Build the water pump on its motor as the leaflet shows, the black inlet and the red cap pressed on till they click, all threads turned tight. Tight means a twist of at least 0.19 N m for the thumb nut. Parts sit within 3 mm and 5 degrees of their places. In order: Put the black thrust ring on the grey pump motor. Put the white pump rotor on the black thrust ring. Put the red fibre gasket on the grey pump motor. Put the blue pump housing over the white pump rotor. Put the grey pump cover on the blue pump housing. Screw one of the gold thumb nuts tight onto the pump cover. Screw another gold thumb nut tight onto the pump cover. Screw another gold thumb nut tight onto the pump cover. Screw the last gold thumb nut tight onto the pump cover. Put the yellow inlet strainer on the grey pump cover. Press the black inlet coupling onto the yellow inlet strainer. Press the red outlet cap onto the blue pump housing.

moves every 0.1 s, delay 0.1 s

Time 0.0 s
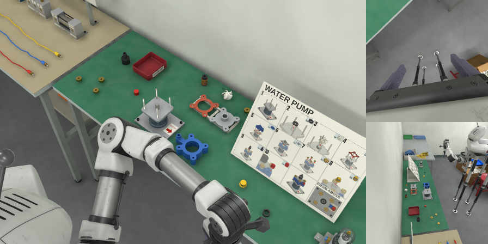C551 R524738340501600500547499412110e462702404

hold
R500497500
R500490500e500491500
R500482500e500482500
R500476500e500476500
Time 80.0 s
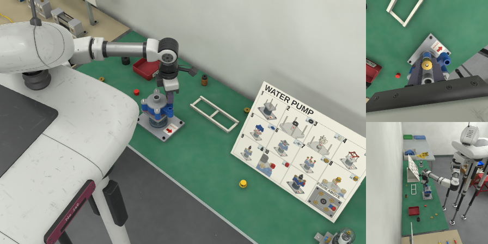C551 R488777503499600500523500403023e398719498

hold
R501500500
hold
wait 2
R500500500500477500500
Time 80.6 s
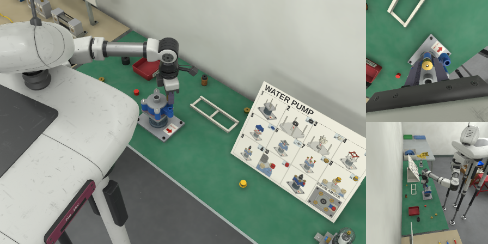C551 R488777503500600500523500403032e398719498

R500500500500454500500
R500500500500440500500e500500500
R500500500501440500500
R500500500501439500500
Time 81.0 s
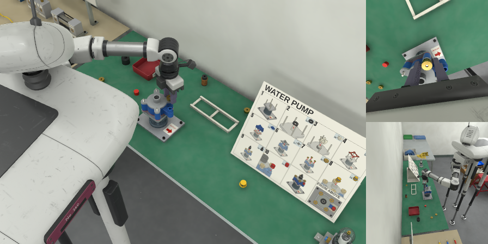C551 R489777503500600500574500433032e398719498

R499500500501439500500
R499500500500439500500
R500500500500439500500
R501500500500439500500
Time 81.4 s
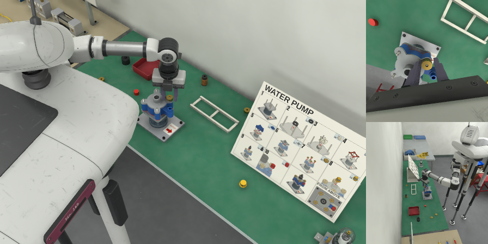C551 R488777503500600500600500499032e398717498

R501500500501440500500
R500500500501440500500
R500500500501439500500
R500500500500439500500
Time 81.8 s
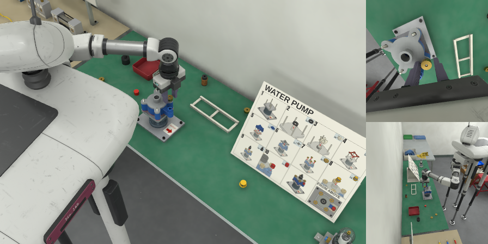C551 R489777503500600500568500573032e398714497

R500500500500439500500
R499500500501439500500
R499500500501439500500
R500499500501440500500
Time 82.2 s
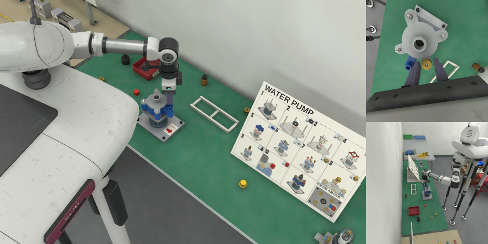C551 R488777503500600500480500598032e398711497

R500499500500440500500
R500500500500439500500e501495499
R500501500501439500500
R500500500501439500500
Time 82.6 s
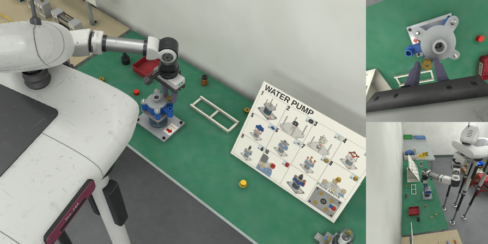C551 R488777503500600500420500560032e398708497

R500499500501439500500
R500500500500440500500
R500500500500444500486
R500500500500463500500
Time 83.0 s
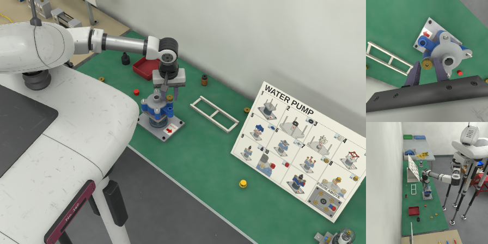C551 R488777503500600500404500472032e399704496

R500500500500483500500
hold
hold
hold
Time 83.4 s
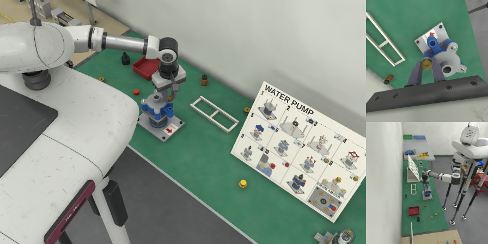C551 R488777503500600500414500450023e399703496

R501500500500500500493
R501500500500500500504
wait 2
R501500500500524500500e498506501
R501500500500547500500
R501500500500560500500
R501500500499561500500
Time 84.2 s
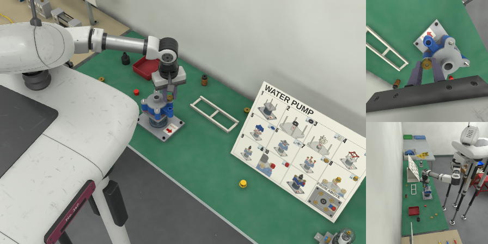C551 R488777503500600500401500487023e399705496

R501500500499562500500
R500500500499562500500e499512502
R500500500499561500500
R500500500499561500500
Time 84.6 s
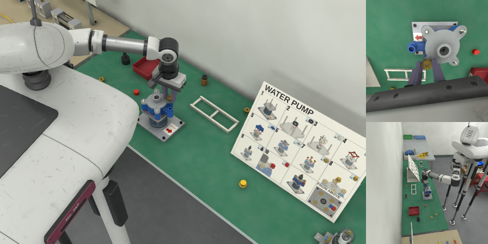C551 R488777503500600500424500565023e398709497

R500500500499561500500
R500500500499561499500
R500500500499561499500
R500500500499561500500e500510501
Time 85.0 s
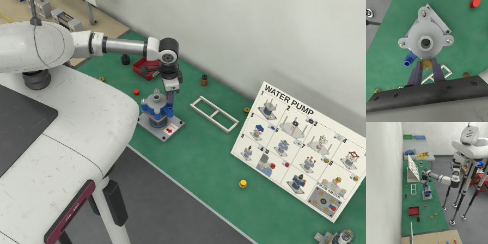C551 R488777503500600500497500600023e398712497

R500500500499561500500
R500500501499560500500
R500500501499560500500
R500500501499561500500
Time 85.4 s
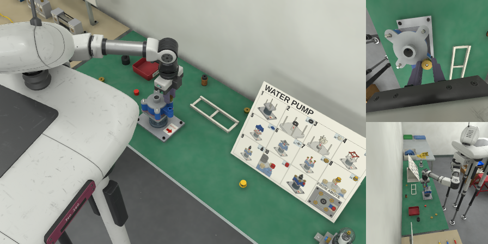C551 R488777503500600500572500570023e397715497

R500500501499561500500
R500500501500561500500
R501500501500561500500e501506501
R501500501500561500500
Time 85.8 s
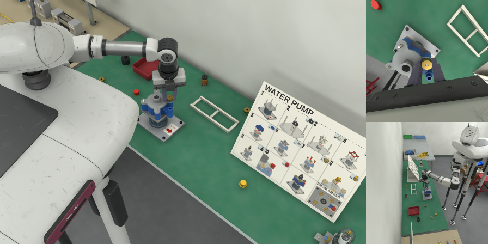C551 R488777503500600500600500504023e397716497

R501500501500561500500
R501500501500561500500
R501500501500561500500e502507501
R501500501499557500510
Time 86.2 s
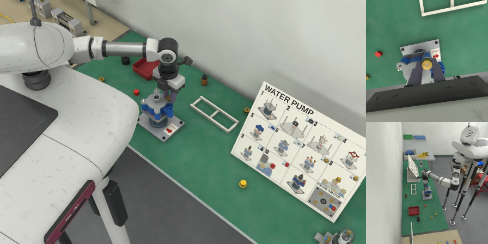C551 R488777503500600500562500422023e398719498

R501500501499537500509
R501499501500516500500
hold
hold
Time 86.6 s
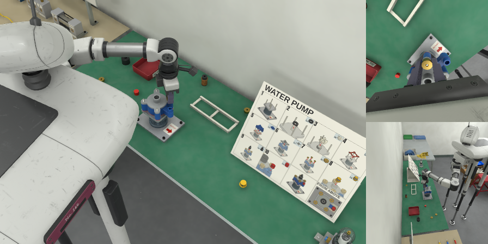C551 R488777503500600500523500403032e398720498

hold
hold
hold
R500501500500477500500
R500501499500454500500
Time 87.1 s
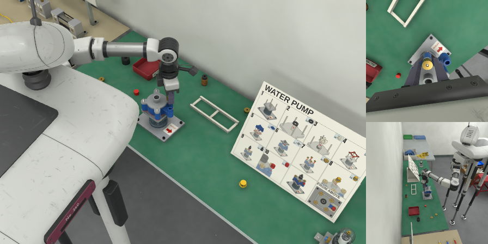C551 R488777503500600500531500405032e398720498

R500500500501441500500
R500500500501440500500
R500500500501440500500
R500500500500440500500
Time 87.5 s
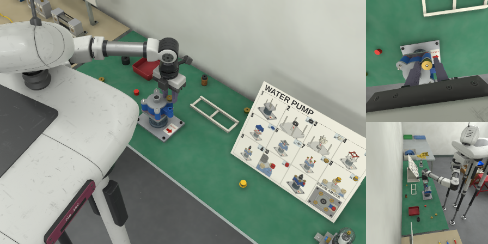C551 R488777503500600500591500458032e398718498

R500500500500440500500
R500500500501440500500
R500500500501440500500e498497499
R500499500501440500500
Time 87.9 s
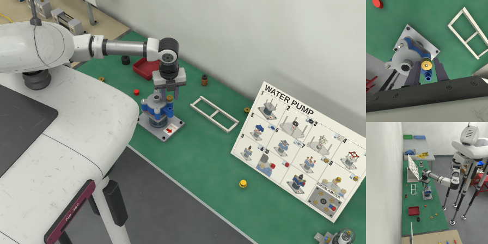C551 R488777503500600500593500538032e398715497

R500500500500440500500
R500499500501440500500
R500500500501440500500
R500500500501440500500e500496500
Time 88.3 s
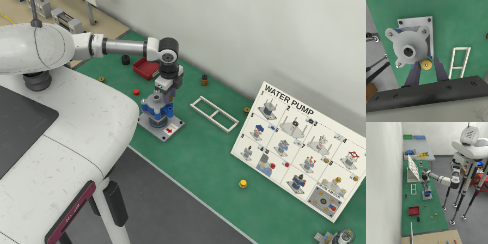C551 R488777503500600500535500594032e398713497

R500500500500440500500
R500500500500440500500
R500501500501440500500
R500500500501440500500
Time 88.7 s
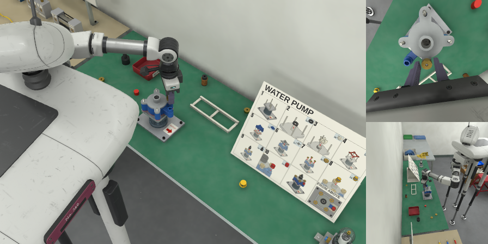C551 R488777503500600500464500593032e398712497

R500500500501440500500
R500500500501440500500
R500500500501440500500
R500500500501440500500
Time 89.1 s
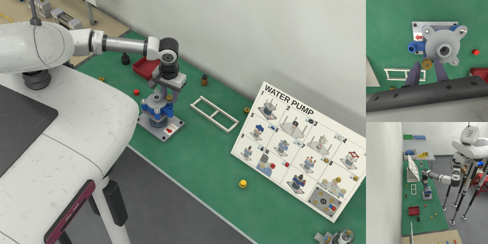C551 R489777503500600500404500528032e399707497

R500500500500440500500
R500500500500440500500e501494499
R500500500501440500500
R499500500501440500500
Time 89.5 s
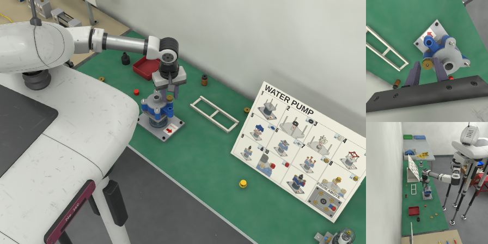C551 R488777503500600500414500448032e399704496

R500499500501440500500
R500499500500444500500
R500500500500463500500
R500500500500484500500
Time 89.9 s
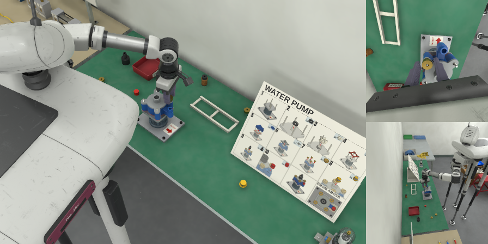C551 R488777503500600500470500405032e400699495

hold
R500500500500500500482
hold
hold
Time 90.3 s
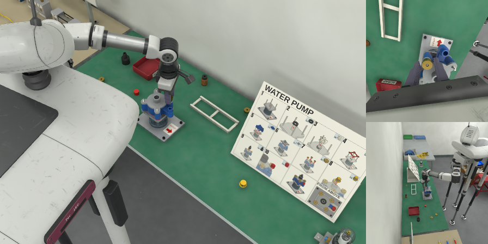C551 R488777503500600500472500404031e400699495

hold
hold
hold
R500500501500522500500
R500500501500544500500
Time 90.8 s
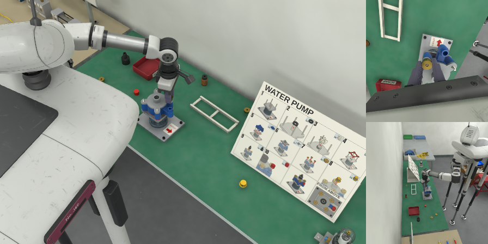C551 R488777503500600500464500407023e400700495

R500500501500557500500e498515503
R500500501499558500500
R500500501499558500500
R500500501499558500500
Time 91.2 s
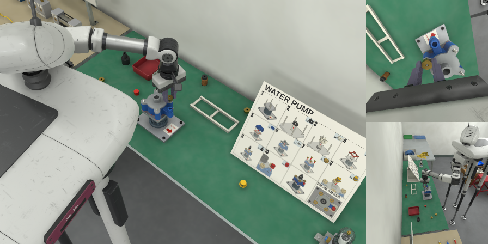C551 R488777503500600500409500459023e399705496

R500500501500559500500
R500500501499559500500
R501500501499558500500
R501500501500558500500
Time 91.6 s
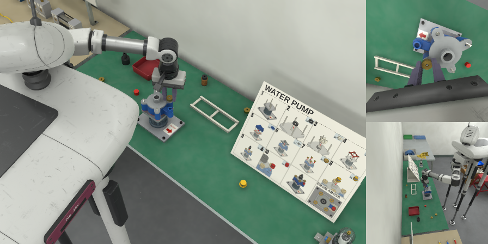C551 R488777503500600500404500527023e398707496

R501500501500558500500e500511502
R501500501500559500500
R501500501499558500500
R501500501499558499500
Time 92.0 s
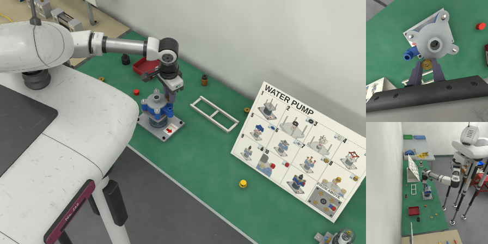C551 R488777503499600500461500592023e398711497

R501500501499558499500
R501500501499559499500
R501500500499559500500
R501500500499558500500e500509501
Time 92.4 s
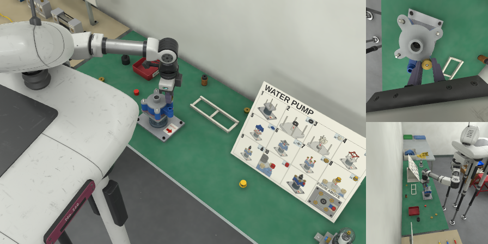C551 R488777503500600500538500593023e398713497

R501500500499558500500
R501500500499559500500
R501500500499559500500
R501500500499558500500
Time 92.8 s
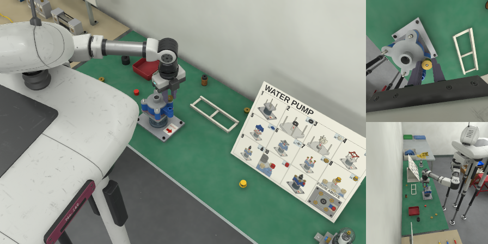C551 R488777503500600501593499538023e397716497

R501500500499558501500
R501500500499559501500e503507502
R501500500499559500500
R501500500499555500500
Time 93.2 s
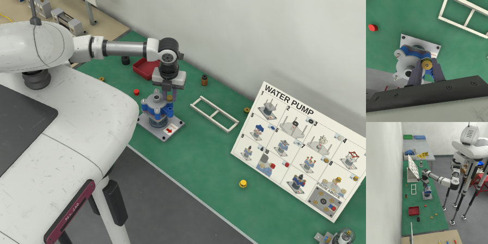C551 R488777503500600500592500461023e398718498

R500500500500537500500
R500500500500518500500
hold
R500500500500501500500
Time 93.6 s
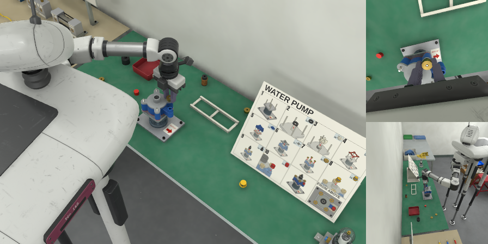C551 R488777503500600500575500434023e398718498

hold
hold
R500500500500515500500
R500500500500529500500
R500500500500538500500
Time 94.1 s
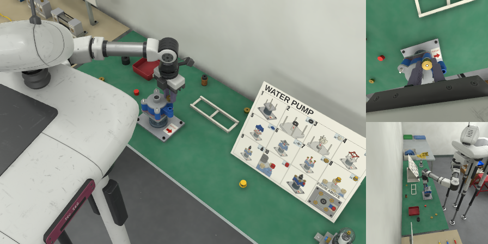C551 R488777503500600500562500421023e398719498

R500500500500536500500e500505500
R500500500500525500500
hold
hold
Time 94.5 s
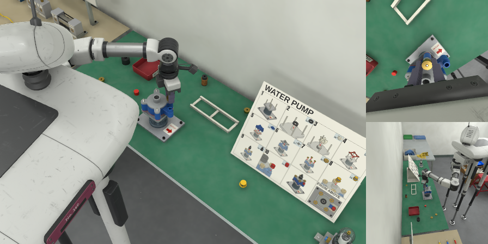C551 R488777503500600500533500405023e398720498

R500500500500501500500
hold
R500500500500501500510
R500500500500501500509
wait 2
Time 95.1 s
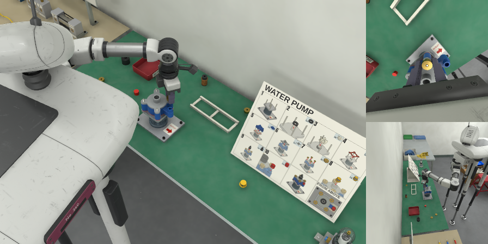C551 R488777503500600500532500405033e398720498

hold
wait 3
R500492500500500500510
R498484501500499500500
R492482506500496500500
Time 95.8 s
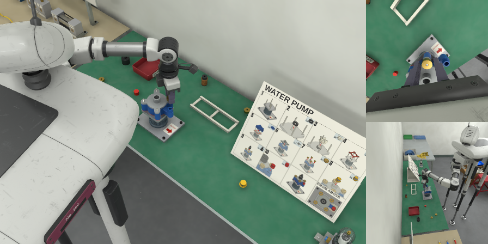C551 R488774503500600500532500405032e398718498

R483486513500491500500
R470488523500482500500
R458489531500474500500
R451494534500469500500
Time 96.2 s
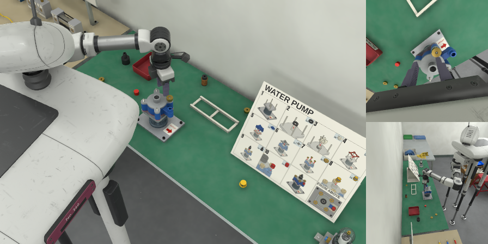C551 R478769511500600500552500414042e389716493

R450500533500466500500
R452509530500465501500
R455516527500465501500
R459521526500466501500
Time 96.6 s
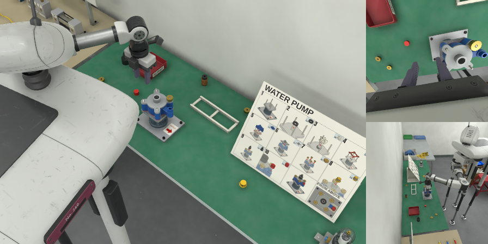C551 R461770522500600500582500442042e379716486

R461522526501465500500
R462522527500465500500
R462521528500465500500
R462521529500466501500
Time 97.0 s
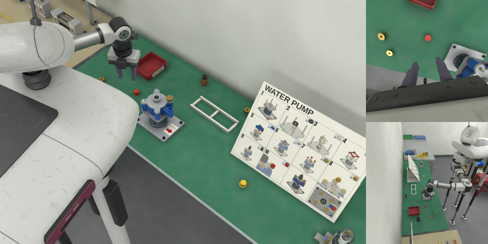C551 R443780534501600499600499493042e371720479

R461522530501466501500e493513494
R459522532501465501500e496514496
R458523534500465500500
R458523535500468501500
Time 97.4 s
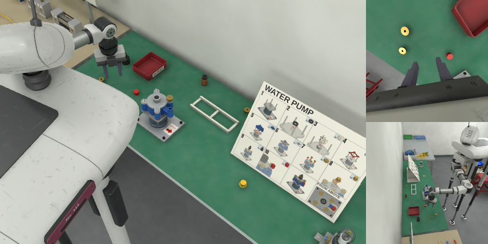C551 R427789547500600499591500541042e369725477

R460523533501472501500
R470521525501480501500
R481517516501488500500
R492509508501495500500
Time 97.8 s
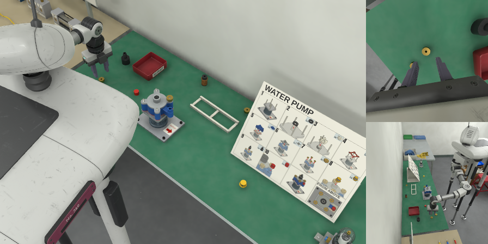C551 R414797558500600500575500566042e371729479

R497503503
hold
R500500500
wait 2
R500510500
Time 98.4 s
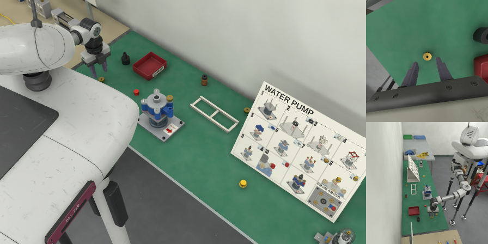C551 R413798559500600500574500567042e371730479

R500520501
R500527501
R501525501
R501517500
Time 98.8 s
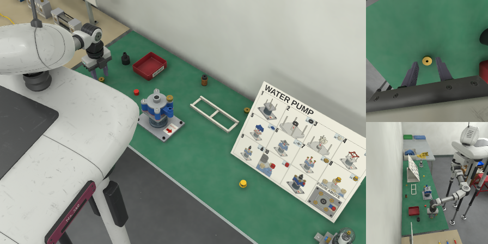C551 R413807559500600500574500567042e372734479

R501508500
R500502500
hold
R500500500500500500475
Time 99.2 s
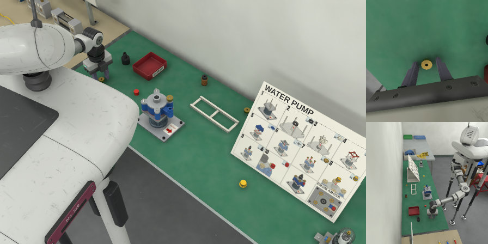C551 R414809559500600500574500567042e372735479

hold
hold
hold
hold
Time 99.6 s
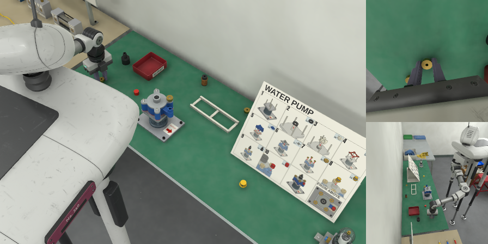C551 R414809559500600500574500567024e372735479

hold
R500500500500500500493
R500500500500500500504
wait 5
R500488500500497500500
R501474499500493500500
R504456496500484500500
R509447490500476500500e494477496
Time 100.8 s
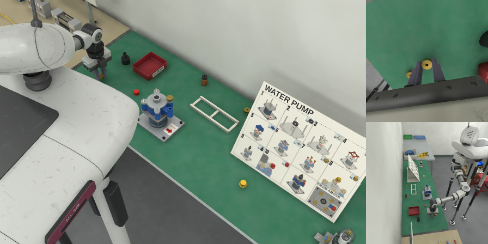C551 R414800558500600500567500574023e371731479

R517446483500469500500
R523453477500466500500
R530466473500465500500
R533475470500464500500
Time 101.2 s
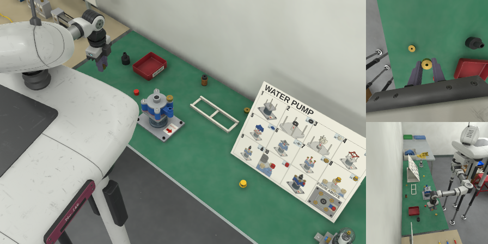C551 R423781550500600501528499596023e369722477

R534483467500464500500
R533486465500464500500
R532488464500464500500
R531490464500464500500
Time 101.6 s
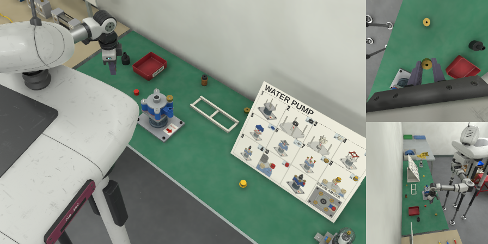C551 R434775538500600501486499599023e368719476

R531491463500464500500
R533491462500465500500
R535492459500465500500
R536493457500465500500
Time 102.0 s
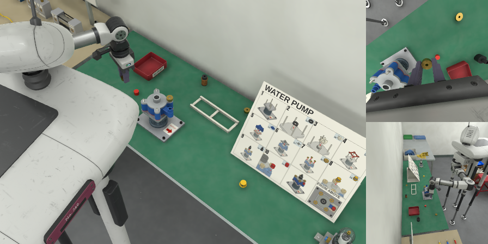C551 R449772521500600501436499577023e369713477

R536495456500466500500
R535497458500470499500
R527501466500478499500e511497510
R518504477500486500500
